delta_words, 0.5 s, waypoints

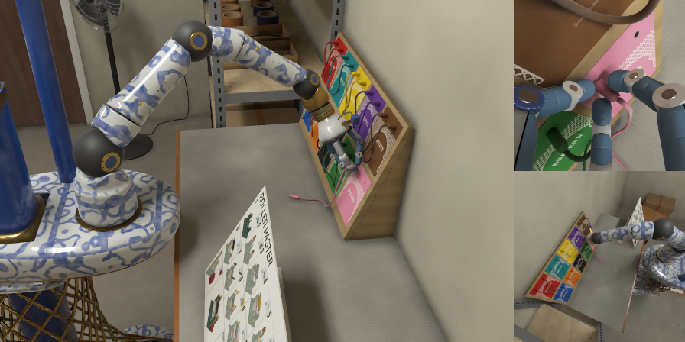R 255 787 1159, 51 79 -34, -85 39 -36, 14, tips 0 -13 145, 19 7 148, -10 8 146. Base. Camera 963, 0 57 82, 100 1 0

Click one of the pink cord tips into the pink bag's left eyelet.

R left 1 down 1 near 2 tipaway 2 ccw 5 tipright 7 open 10t500489502i501501500m498501500 B500500500
